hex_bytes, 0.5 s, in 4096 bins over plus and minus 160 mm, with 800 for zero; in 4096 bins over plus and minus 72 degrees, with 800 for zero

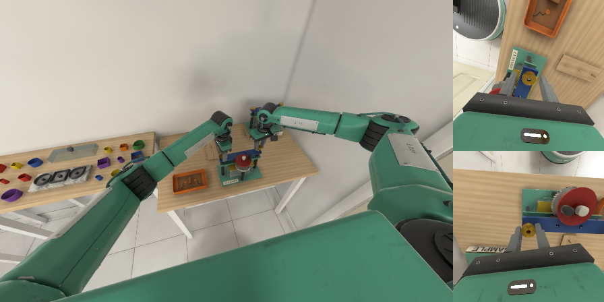R 171 584 543, -1 100 -1, -88 -1 -47, 29. L -21 590 492, -1 100 -1, -41 1 91, 50. Base. Camera 1586, 0 75 66, 100 0 0

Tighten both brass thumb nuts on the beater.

7FD7F781F800800800FFF7FE80A82F7F57FC800E8A800800800
